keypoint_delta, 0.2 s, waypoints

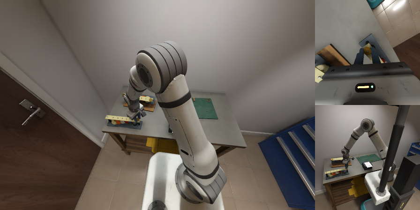R -144 650 402, 0 100 0, -62 0 -79, 22. Base. Head 8 51. Camera 746, 0 77 63, 100 0 0

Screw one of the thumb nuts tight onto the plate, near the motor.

R501500500487500482513500518 B500500500 E500500
